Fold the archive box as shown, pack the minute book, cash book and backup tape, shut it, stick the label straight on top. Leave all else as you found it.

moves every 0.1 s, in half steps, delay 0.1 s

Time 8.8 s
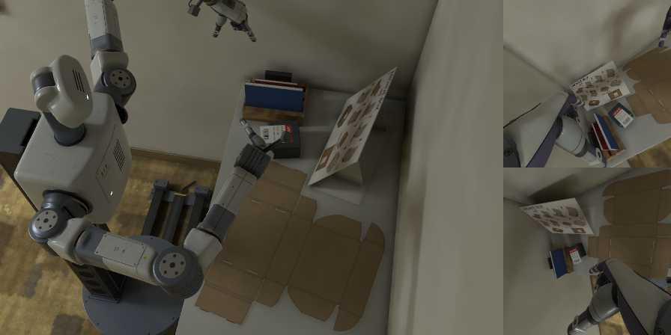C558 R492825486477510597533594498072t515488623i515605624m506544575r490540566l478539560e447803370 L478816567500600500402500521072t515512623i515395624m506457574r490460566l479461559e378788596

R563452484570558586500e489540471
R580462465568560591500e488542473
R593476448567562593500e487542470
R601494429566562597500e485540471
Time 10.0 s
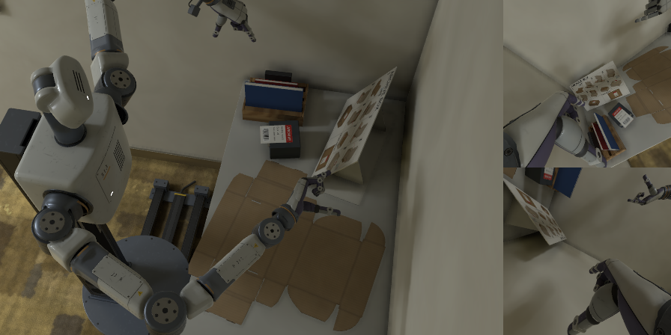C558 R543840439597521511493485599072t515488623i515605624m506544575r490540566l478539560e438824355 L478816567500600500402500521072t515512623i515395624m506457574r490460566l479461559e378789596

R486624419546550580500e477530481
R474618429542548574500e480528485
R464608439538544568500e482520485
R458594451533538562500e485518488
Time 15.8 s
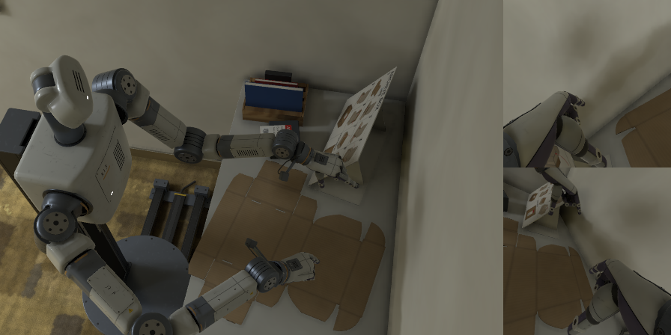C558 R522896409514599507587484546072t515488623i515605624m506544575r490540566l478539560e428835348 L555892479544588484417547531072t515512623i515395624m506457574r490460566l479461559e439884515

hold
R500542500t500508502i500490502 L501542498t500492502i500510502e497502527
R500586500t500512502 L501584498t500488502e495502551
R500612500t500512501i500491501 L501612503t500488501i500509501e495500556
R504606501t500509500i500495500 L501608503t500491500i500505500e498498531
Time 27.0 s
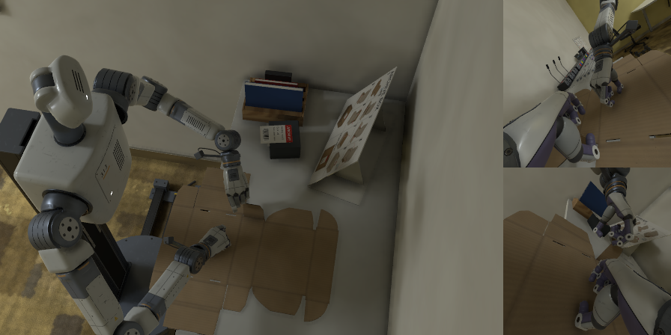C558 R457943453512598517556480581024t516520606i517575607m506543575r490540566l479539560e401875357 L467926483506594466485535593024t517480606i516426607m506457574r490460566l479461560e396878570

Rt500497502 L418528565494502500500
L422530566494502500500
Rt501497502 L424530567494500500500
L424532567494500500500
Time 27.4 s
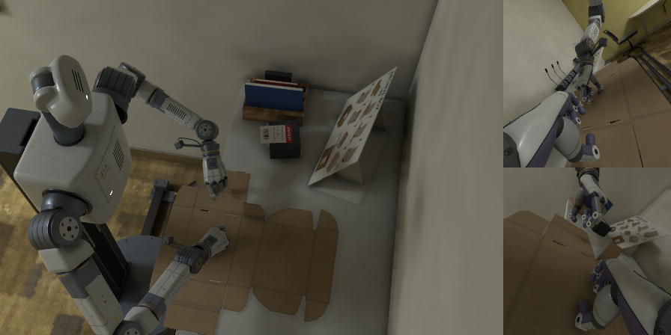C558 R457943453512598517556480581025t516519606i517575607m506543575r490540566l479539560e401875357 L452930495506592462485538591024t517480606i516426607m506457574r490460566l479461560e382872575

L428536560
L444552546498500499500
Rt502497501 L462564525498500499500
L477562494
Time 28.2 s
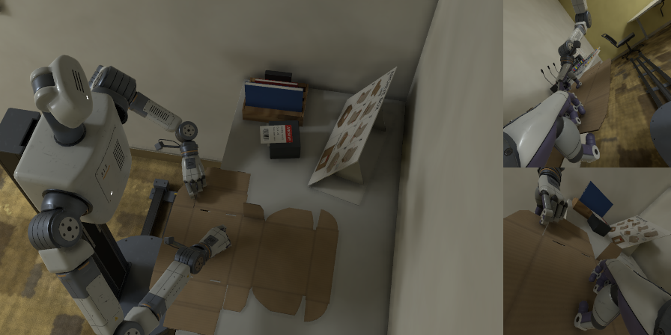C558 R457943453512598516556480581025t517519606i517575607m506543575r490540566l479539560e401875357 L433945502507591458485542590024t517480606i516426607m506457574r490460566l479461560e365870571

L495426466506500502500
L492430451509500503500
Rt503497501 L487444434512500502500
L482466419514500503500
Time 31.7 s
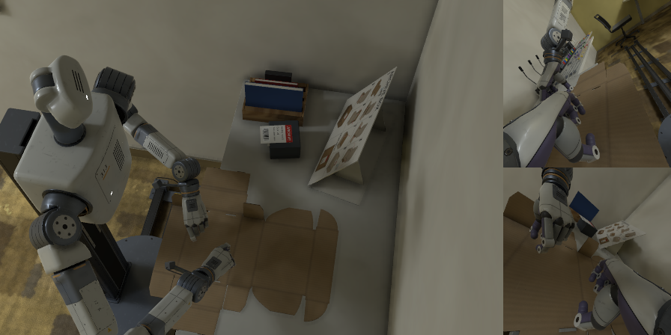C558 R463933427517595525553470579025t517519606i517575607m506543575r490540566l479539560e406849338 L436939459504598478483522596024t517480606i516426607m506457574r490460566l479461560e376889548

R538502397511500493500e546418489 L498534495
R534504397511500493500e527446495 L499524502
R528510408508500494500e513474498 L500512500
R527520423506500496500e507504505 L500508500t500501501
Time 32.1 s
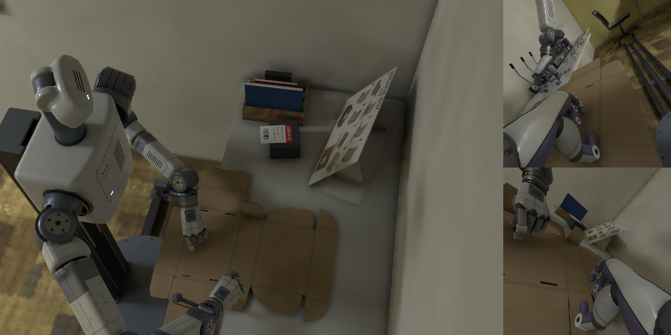C558 R471934406522592532551461576025t516519606i517575607m506543575r490540566l479539560e413836336 L435945457504598480483520596024t517480606i516426607m506457574r490460566l479461560e376889547

R518532449505500498500 Lt500501501
R508534477
R504528501
R505514523
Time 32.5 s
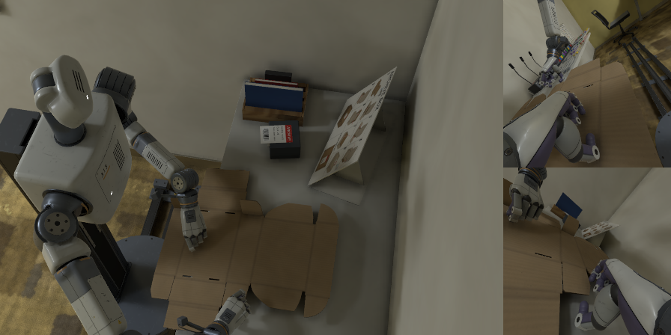C558 R474939397523591535551458575025t516519606i517575607m506543575r490540566l479539560e413839338 L436945457504598480483520596024t517480606i516426607m506457574r490460566l479461560e376889547

R508504537
R511498542
R508500537 L502500501t500501501
L504492499
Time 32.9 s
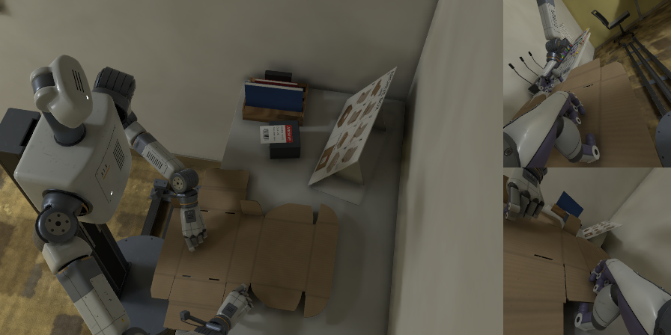C558 R476940404523591535551458575025t516519606i517575607m506543575r490540566l479539560e415843340 L435945457504598480483520596024t516480606i516426607m506457574r490460566l479461560e376889547

R500500506 L516484497
L541480493
L564480486
Rt501500500 L582488482e564522469
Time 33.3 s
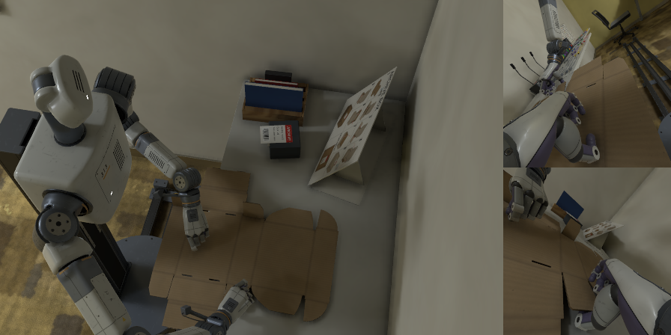C558 R476940406524591535551458575025t516519606i517575607m506543575r490540566l479539560e415843340 L441942456504598480483521596025t517481607i516426607m506457574r490460566l479461560e382891545

L580500483
L564510486
L541518491
L518520496
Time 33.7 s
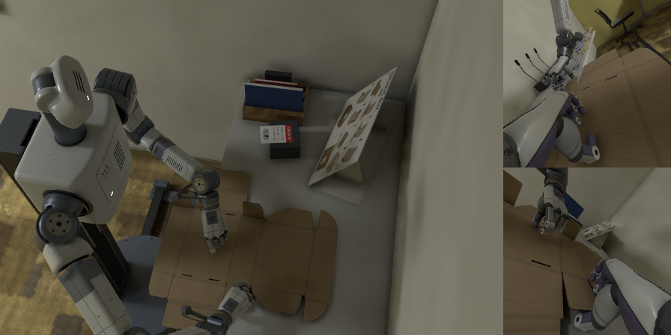C558 R476940406524591535551458575025t517519607i517575607m506543575r490540566l479539560e415843340 L456942452503598480483521596025t517481607i516426607m506457574r490460566l479461560e393894540

R501494503 L504516499
R502478511 L499512502
R507460524497500503500t500500499
R512446544492500506500
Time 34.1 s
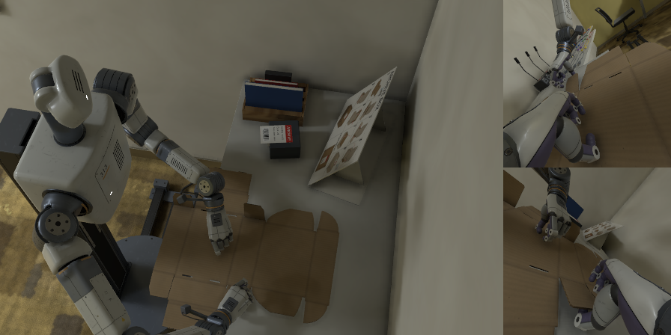C558 R476937407524591535551458575025t517519607i517575607m506543575r490540566l479539560e415840339 L457943452504598480483520596024t517480606i516426607m506457574r490460566l479461560e394894539

R515446565488500509500
R518462581487500508500t499501500
R520488589487498508500
R520516588488498509500t500501500
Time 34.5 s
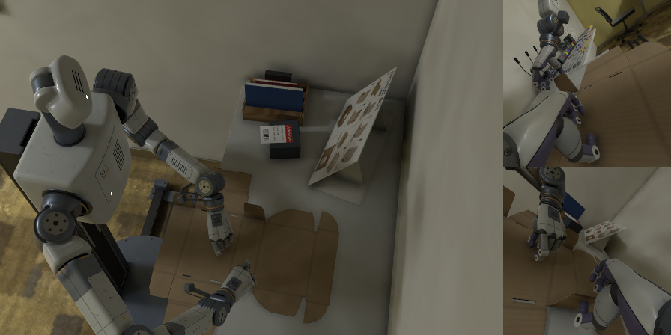C558 R479928421519594527553467578025t516519606i517575607m506543575r490540566l479539560e421838343 L457943452504598480483520596024t517480606i516426607m506457574r490460566l479461560e394894539

R519538579488500509500
R517560567488502509500
R511560546489502507500
R506538525t501500500
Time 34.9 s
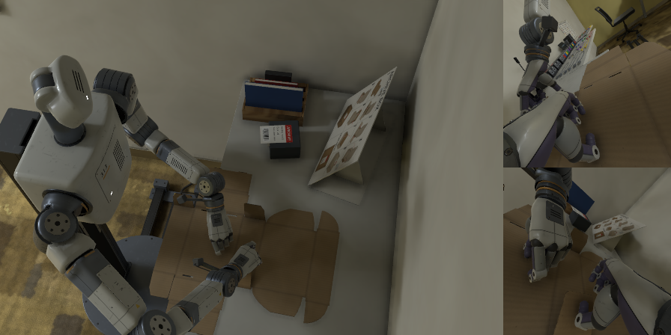C558 R482936435513597520554476581024t517520606i517575607m506543575r490540566l479539560e427845352 L457943452504598480483520596024t517480606i516426607m506457574r490460566l479461560e394894539

hold
hold
hold
Rt500499500
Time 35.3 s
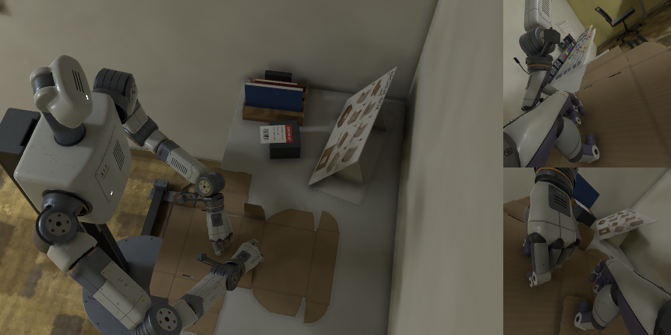C558 R483940438512598517555479581024t517520606i517575607m506543575r490540566l479539560e429848356 L457944452504598480483520596024t516480606i516426607m506457574r490460566l479461560e394894539

Lt500502502
R503502499t501499500
hold
Rt501500500
Rt501500500
hold
Rt502500500 Lt499503502
R500488489503500499500
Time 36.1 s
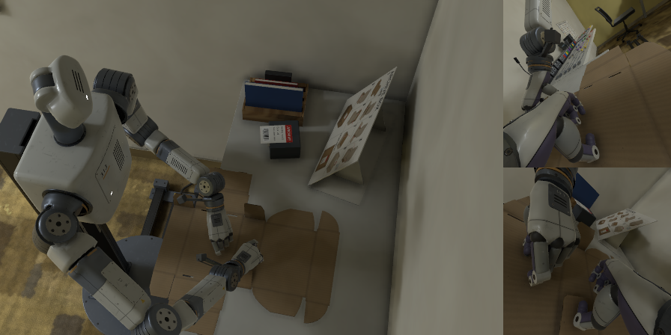C558 R483940438512598517555479581025t519519606i517575607m506543575r490540566l479539560e429848356 L457943452504598480483520596024t516480606i516426607m506457574r490460566l479461560e394894539

R497470473505500498500
R493454449508502494500 Lt500503502
R485446429512502491500
R462452427513502492500t497500500 Lt501503502
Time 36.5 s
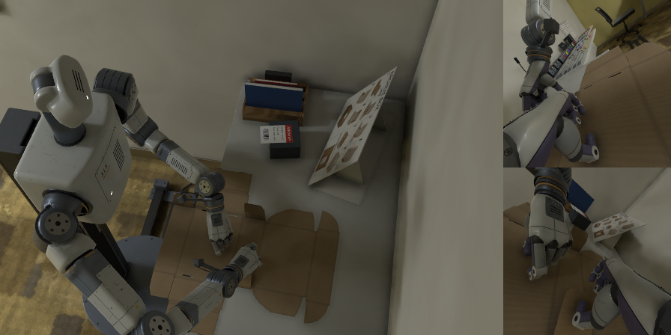C558 R481932429516596522554473579025t520519606i517575607m506543575r490540566l479539560e423842346 L457943452504598480483520596024t516480606i516426607m506457574r490460566l479461560e394894539

R438468442510500495500
R412482467508500496500t497500500
R400486488 Lt502503502
R394496495503500499500
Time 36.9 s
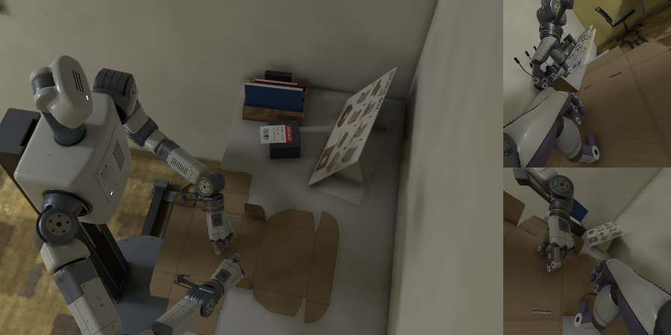C558 R465926421519594528554466577025t517519606i517575607m506543575r490540566l479539560e403843334 L457943452504598480483520596024t516481606i516426607m506457574r490460566l479461560e394894539

R395504491503500499500
R398516483505500498500
R398524477505500498500 Lt502503502
R400530476505500498500
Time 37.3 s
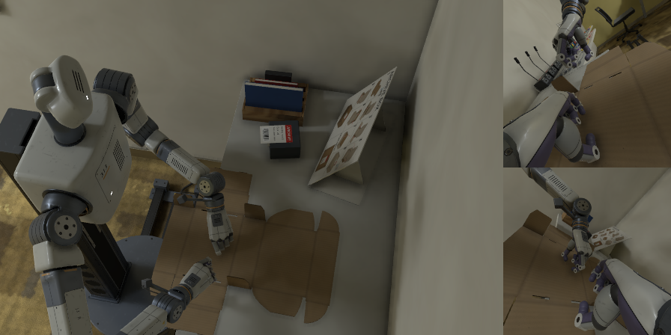C558 R443928418521593530553463576025t517519606i517575607m506543575r490540566l479539560e381847329 L457943452504598480483520596024t517481606i516426607m506457574r490460566l479461560e394894539

R399532475505498498500
R399530475505498498500
R401532474505500498500 Lt502503502
R416546479505500498500e454502503
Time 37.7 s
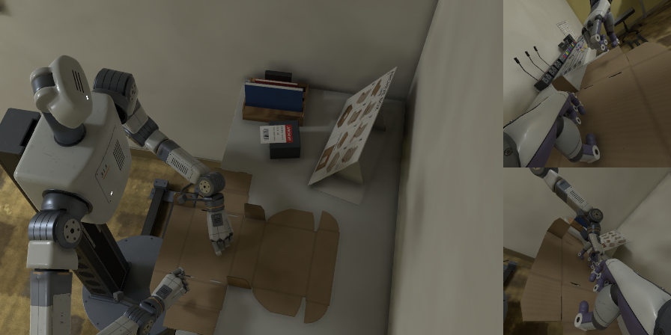C558 R425934413523592533552460575025t517519606i517575607m506543575r490540566l479539560e368847328 L458943452504598480483520596024t517481606i516426607m506457574r490460566l479461560e394894539

R439562487e479520512
R472562507503500499500e497540520 Lt503504501
R496552530e504550525
R508520539e502536518
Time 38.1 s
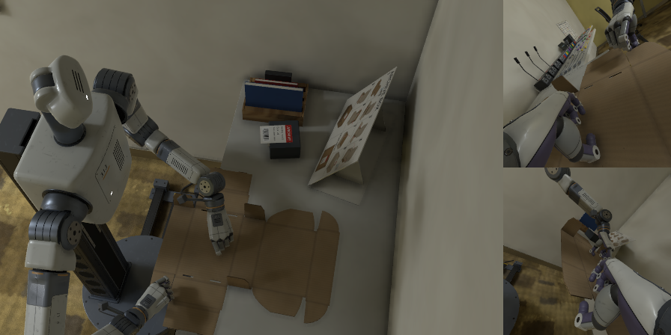C558 R414945413524590535551457574025t517519606i517575607m506543575r490540566l479539560e362850330 L458943452504598480483520596025t517481606i516426607m506457574r490460566l479461560e394894539

R510482539e493514508
R509446535497500501500e482490498 Lt503503501
R508426532495500502500
R511428542494500506500
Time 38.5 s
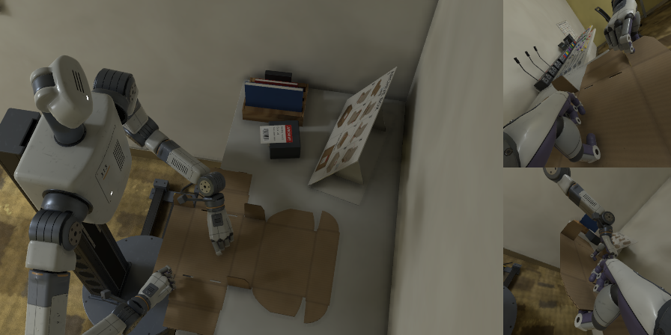C558 R416940420524591534552458575025t517519606i517575607m506543575r490540566l479539560e361854332 L458943452504598480483520596025t518481607i516426607m506457574r490460566l479461560e394894539

R515438560491500507500t500501500
R520456577489500507500
R520478583487500508500
R522506584488500509500t502501500
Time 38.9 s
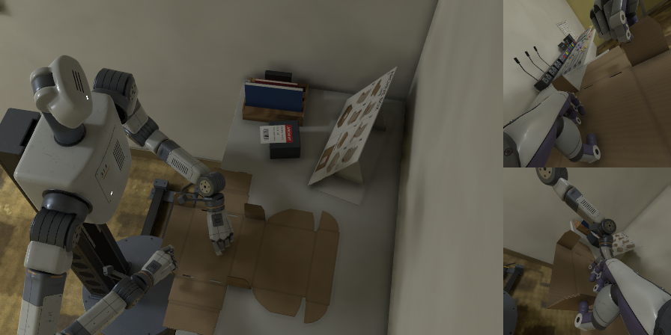C558 R419929433519594528553466578025t516519606i517575607m506543575r490540566l479539560e352860338 L458943452504598480483520596025t518481607i516426607m506457574r490460566l479461560e394894539

R521528579488502509500t501500500
R518550570488500509500
R512562555489500507500
R509550535492500504500 Lt503503500
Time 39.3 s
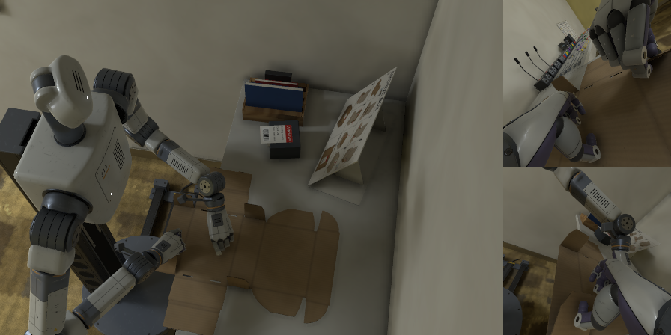C558 R422936448513597520555476580025t517519606i517575607m506543575r490540566l479539560e351878355 L458943452504598480483520596024t518481607i516426607m506457574r490460566l479461560e394894539

hold
R498490489
R493468472505500498500
R489452447511500493500
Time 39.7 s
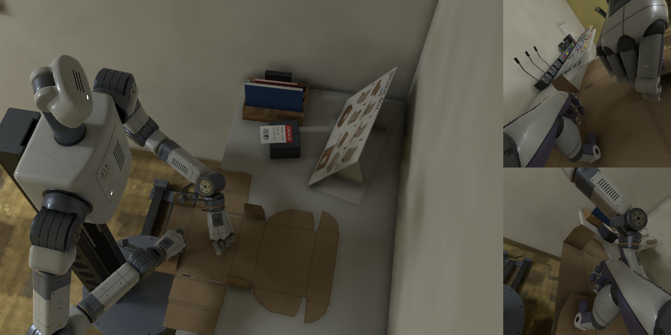C558 R422937449513597518556478580025t517519606i517575607m506543575r490540566l479539560e352880358 L458943452504598480483520596024t518481606i516426607m506457574r490460566l479461560e394894539

R487444428514500490500 L493510502t502504500
R519458428511500493500t499500500 L496494505
R564482444 L499472508
R593496469494498504500 L512440519499504502500t500501500
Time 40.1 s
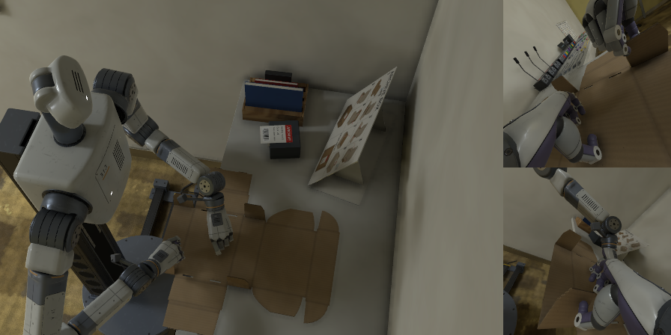C558 R424929437517595525554470578025t517519606i517575607m506543575r490540566l479539560e352869345 L457942453504598480483520597027t520483607i516426607m506457574r490460566l479461560e394894540

R601498489483496511500 L520416533501510504500t498498500e534490529
R588496508475492517500 L527412550502516507500t497497500e554484538
R576492514470492519500 L531418564504522512500e569476545
R557490514471494517500 L536424574505526515500t498499500e578468544
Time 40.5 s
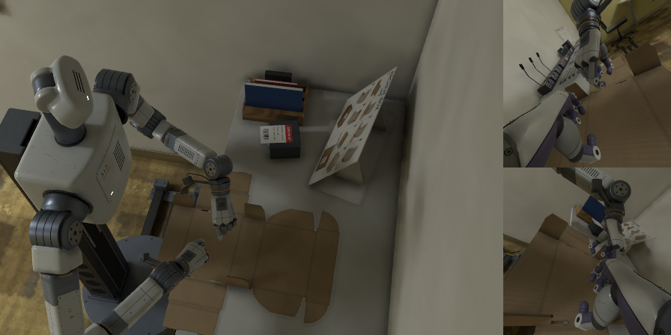C558 R443929435508599513553484583025t516519606i517575607m506543575r490540566l479539560e371872345 L461926460499598481490519598025t518482607i516426607m506457574r490460566l479461560e400892546

R543492511478494514500 L537428576505526515500
R523498506487496508500 L531440564506522513500
R508500501 L522454546505516510500
L510474525502510505500
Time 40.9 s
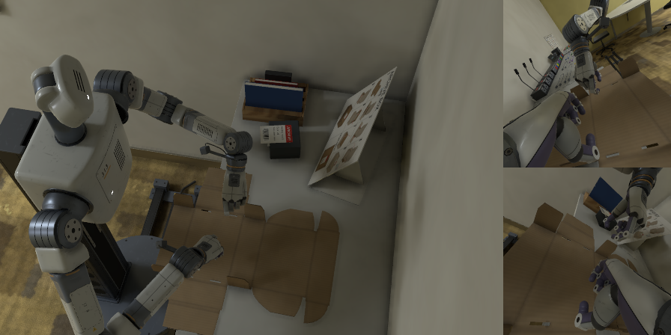C558 R450928436499600500551501586025t516519606i517575607m506543575r490540566l479539560e386876352 L468911476486598487506514599025t516481607i516426607m506457574r490460566l479461560e417884555

L505490510
L501498503
hold
hold
Lt500501502i500497504m500500502r500500501
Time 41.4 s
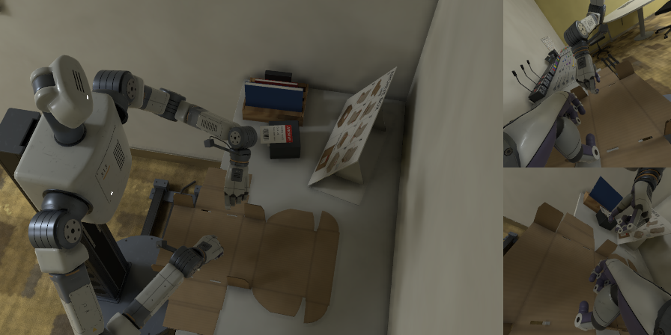C558 R450927436500600500551500586025t516519606i517575607m506543575r490540566l479539560e386876352 L469910477485598487508514599025t516481607i516426607m506457574r490460566l479461560e419883555

Lt501507511i500489513m499497518r500502510l500501503
Lt502517516i501478516m498478541r499493535l501503519
Lt499526513i503477511m498456544r496468552l498483543
Lt498523505i505483503m499447530r498442543l493447542
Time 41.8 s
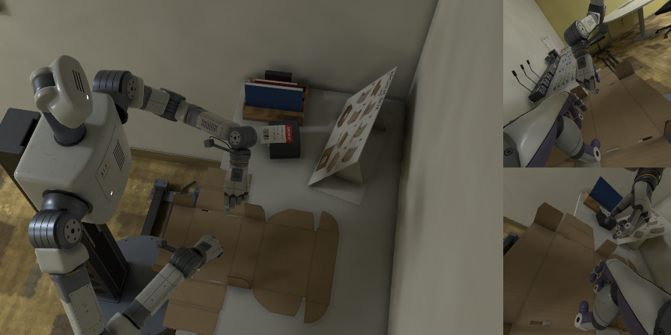C558 R450927436500600500551500586025t516519606i517575607m506543575r490540566l479539560e386876352 L469910477485598487508514599052t518493621i516407623m505446606r489459591l480464573e419883555

Lm500459511r499448520l490437521
Li502496499m500478501r501469502l495457500
Li501498500m500491499r500484498l499480493
Li500499500r500491498
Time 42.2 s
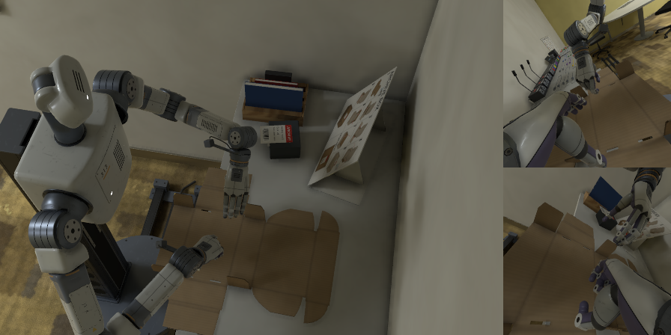C558 R450927436500600500551500586025t516519606i517575607m506543575r490540566l479539560e386876352 L468910477485598487508514599096t516511623i521395624m504396625r488401623l471401605e419883555

R501502504t499493506i499509509 L504502499501502503500t499485501i500515501m500510500r500507499l501506503
R503504516t499488514i498517518 L513504500502504507500t499483501i500516501m500513500l501507504
R507510530t500484516i499514515 L523508502502504513500t500485501i500513500m500512500r500511500l501507503
R512514544t501490511 L535512504504506518500t500487500i500512500m500512500r500511500l500511503
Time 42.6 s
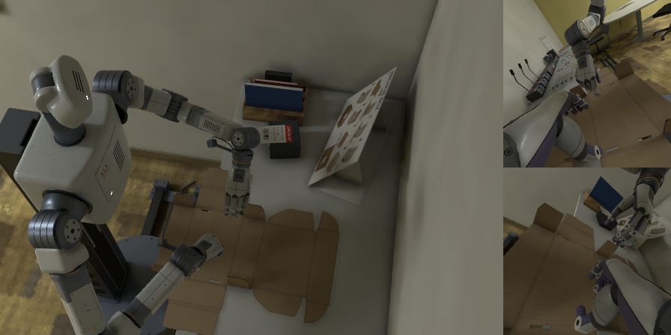C558 R450928438500600500551500586041t516510617i515589622m506543575r490540566l479539560e387877353 L470910477482598488509513599075t515497624i521409625m504405625r488405622l472404607e421883554

R513518553t502495504i501501501 L543514504507510524500t500486500i500513500m500512500r500511500l500512502
R512520557t500500501i500501501 L547512504506510525500t500487500i500513500m500512500r500511500l500512500
R510524550t498499500 L547514504506510525500t500489500i500512500m500512500r500511500l500507499
R506532532 L545514503507510524500t500492500i500505500m500512500r500512500l499509499
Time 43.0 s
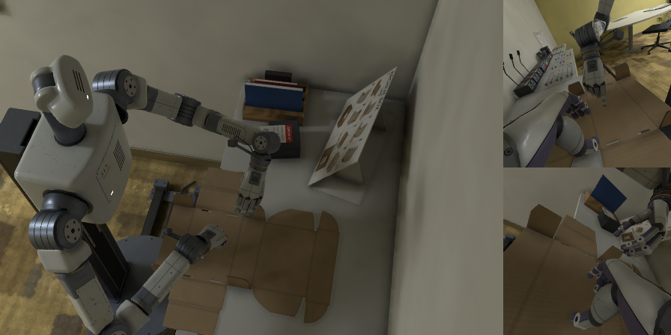C558 R453933450499600500551501586050t516503624i515593626m506543575r490540566l479539560e392883364 L479913478463593494514511598042t515480624i521426625m504422625r488420622l473421609e435880546

R502536513t499498500 L544514503507510524500t500499500i500505500m500505500r500507500l500505500
R501534504 L544514503507510524500t500498500m500505500r500506500l500505500
R499528502 L542516502507510524500t500497500i500503500m500501500
R500522500 L533524503505508521500t500499500i500501500m500502500
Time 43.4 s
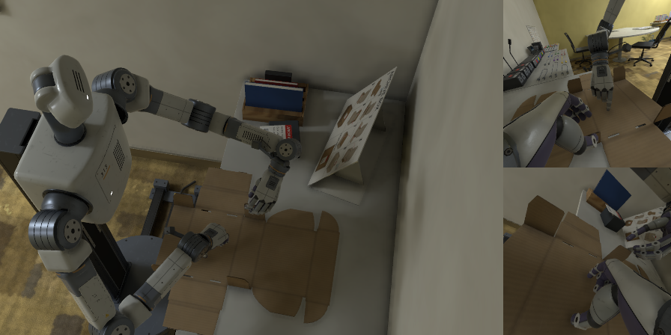C558 R454939452500600500551500586052t515501624i515592626m506543575r490540566l479539560e392885367 L487916479449586501519510598032t515477624i521430625m504429625r488429622l473427609e445876538

R501518498 L518528504505506517500t501493498i500504499m500502499
R499520497 L501528504t500501500i500499500m500501500
R499524497 L489526502501502503500t500501500i500499500
R499528497i500502499 L484528503
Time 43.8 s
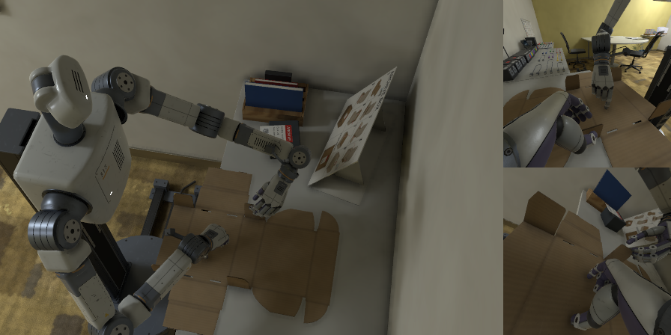C558 R454940452501600501551499586052t515500624i515590626m506543575r490540566l479539560e391885367 L489921480441580505522510597028t515474624i521432625m504430625r488430622l472428609e453872529

R498530495i500503499 L485528501
Rt500503501 L487528502
R496530492i500505500 L489524502
Rt500504501 L491518501
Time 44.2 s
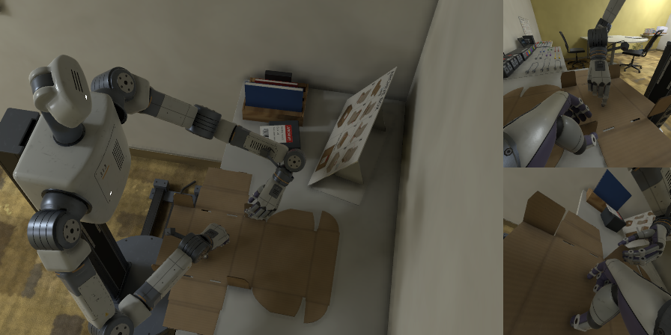C558 R454940453501600501551499586052t515499624i515589625m506543575r490540566l479539560e392885368 L485926480441580505522510597030t515475624i521431625m504430625r488430622l472428609e450875530

Rt500504501i500506500 L494514500
Rt500505501
Ri500507499
Lt500498500i500502500m500503500r500504500l500504500
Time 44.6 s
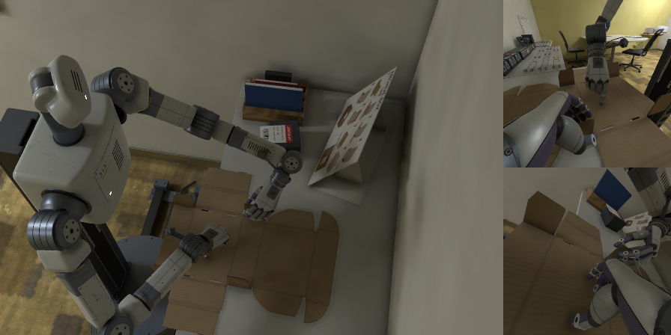C558 R454940453501600501551499586052t515500625i515590625m506543575r490540566l479539560e392885368 L483928480441581505522510597030t515475624i521431625m504430625r488430622l472428609e449876530

Rt500505500i500507499 Lt500496500i500504500m500505500r500506500l500505500
Ri500508499 Lm500505500r500506500l500505500
Lt500497500i500504500m500505500r500506500l500505500
Rt500505500 Lt500497500i500504500m500505500r500506500l500505500
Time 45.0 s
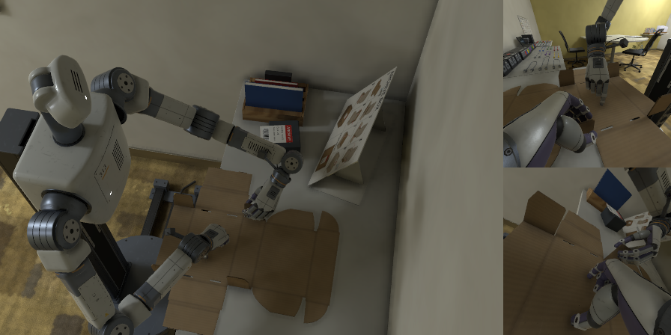C558 R454940452500600500551499586052t515500624i515591625m506543575r490540566l479539560e392885368 L483928480441581505522510597022t515472624i521435625m504435625r488436622l472433609e449876530

Rt500506501 Lt500497500i500504500m500505500r500506500l500505500
Ri499508500 Lt500497500i500504500m500505500r500506500l500505500
Lt500497500i500504500m500505500r500506500l500505500
Ri500499500 Lt500496500i500504500m500505500r500506499l500505500
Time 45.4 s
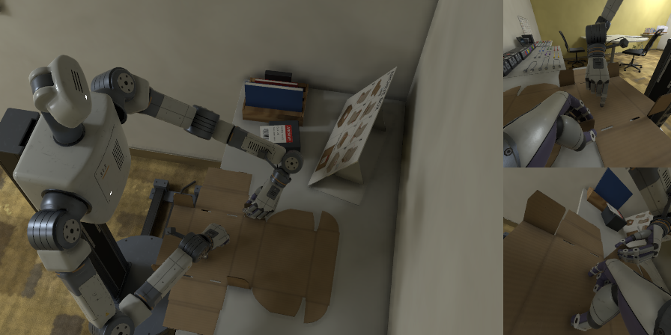C558 R454941453500600500551500586056t515500624i514598625m506543575r490540566l479539560e392885368 L484928480441581505522510597012t515468624i521440625m504442625r488445622l472440609e449875530

Rt500508501i500495501m500500499r500500499 Lt500496500i500504500m500505500l500505500
Rt501516501i501484502m500500497r500500497l500500498 Lt500496500i500504500m500505500l501505500
Rt501525500i502474502l500500497 Lt500496500i500505500m500504500
Rt501529499i502470501m500500497r500500497 Lt500501500i500505500r499500500
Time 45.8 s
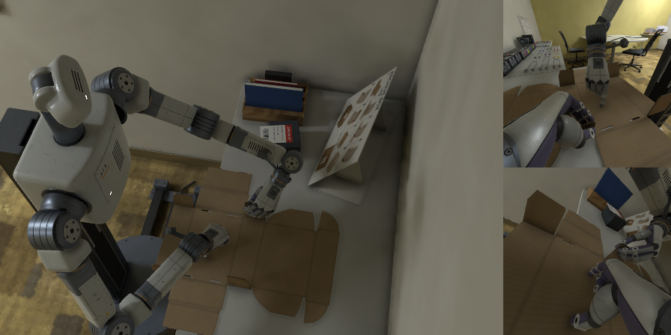C558 R454940453500600500551500586055t515500624i514596625m506544572r490540564l479539558e392885368 L484928480441581505522510597003t515465624i521445625m504448626r488448622l473446609e449875530

Rt501530499i502471500m500500497r500500497l501500497 Lt500497499l500503500
Rt501523499i502478499m500500497r500500497 Lt501486496i500505498m500504498r500501499l500503500
Rt501512499i501488499m500500497r500500497l501501498 Lt502476490i499509495m500506496r501503499
Rt501503500i501497500m500500497r500500497l500500498 Lt503473488i499511494m501508495r501504498
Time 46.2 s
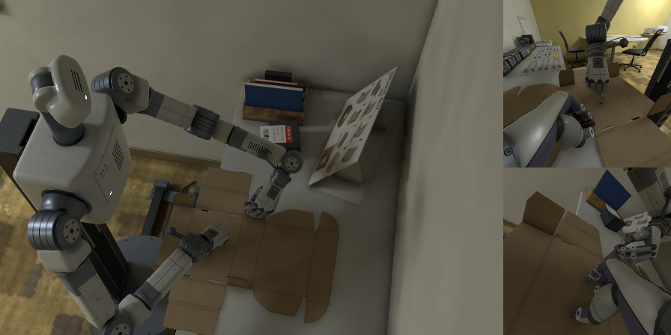C558 R454940453501600501551499586032t515515625i515580626m506544569r490540561l479539555e392885368 L483928480441581505522510597000t515462624i521449625m504448626r487448621l472448610e449875530

Rt500497500i500502500m500500497l500500498 Ll501503499
Rt500494501i500505500m500500497r500501497l500500498 Li499512494m501510495
Rt500492501i500507500m500501498r500501499l500501499
Rt500490501i500508500m500501500r499502500l500501500 Lt503475489
Rt500489500i500509500m500500502r499501502l500501502 L495500502503500499500
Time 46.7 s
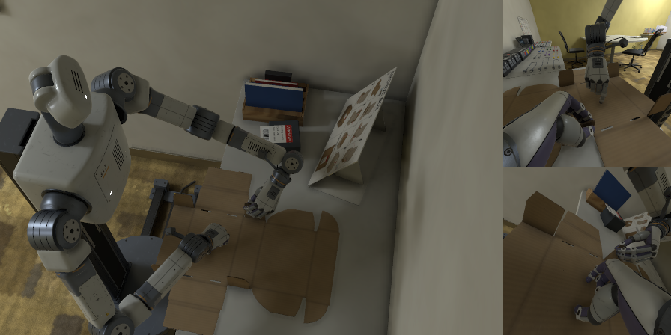C558 R454940453501600501551499586032t515515624i515580626m506544565r490541558l479540553e392885368 L483928480441581505522510597000t515461624i520449624m505449625r487448621l472449610e449875530

Rm500499504r500500503l500500503 L484500503504502499500
Rt500488500i500510500m500499504r500499503 L466502505509502499500
Rm500500503r500499503l501499502 L452506504511500500500
R495534490497500501500m500500503l501499502 L449510506510498491500
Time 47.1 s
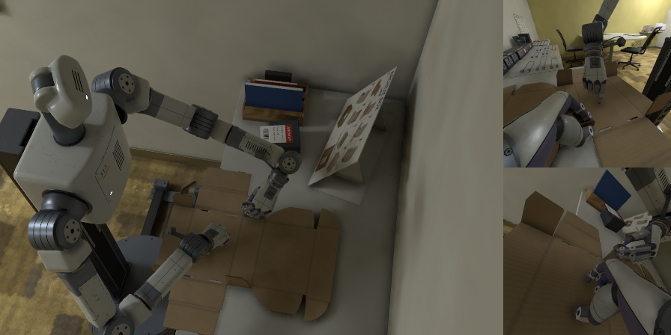C558 R454940453501600501551499586033t516514624i516581626m506543569r490541561l478540555e392885368 L481928480442581508524507597000t515461624i520449624m505449625r487449621l473450609e446877533

Rt498489500i499508499r500500502 L458514506503498480500r500501500
Rm500500502l500500502 L464518506500498470500
Rr500500501 L466522505497496467500
Rm500500501r500500501 L468526506495498465500
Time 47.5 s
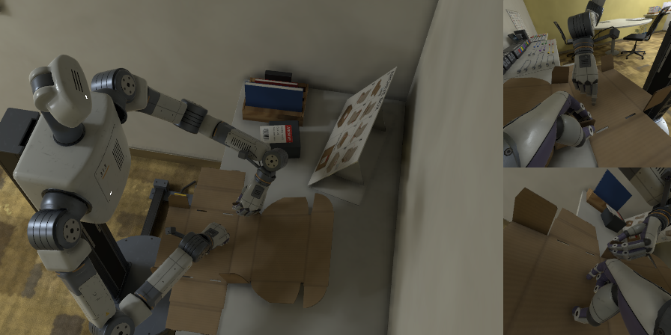C558 R454940453500600500551500586039t518512624i516589626m506543571r490540563l479539557e392885368 L473928481455589509523501597000t515461623i520449624m505449624r487449621l473451609e437881542

L470528507494498464500t503474488i500512495m500508497r501502499
Rm500500501r500500501 L474530508493498466500
L478534507493500466500
R498532489 L481536506493500466500
